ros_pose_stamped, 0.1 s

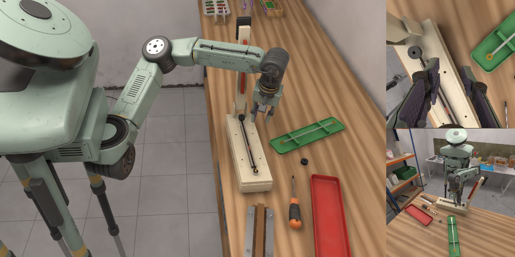R 701 210 133, 0 21 -98, 92 -38 -8, 33. Base. Camera 443 -657 889, 2 73 -68, 100 -4 -1
pose: {position: {x: 0.7013, y: 0.2102, z: 0.1335}, orientation: {x: -0.828, y: -0.551, z: -0.059, w: 0.087}}
gripper: {position: 0.0335}
base: {forward: 0.0000, left: 0.0000, turn_left: 0.000}

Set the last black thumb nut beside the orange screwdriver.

pose: {position: {x: 0.6613, y: 0.2387, z: 0.1333}, orientation: {x: -0.728, y: -0.673, z: -0.084, w: 0.100}}
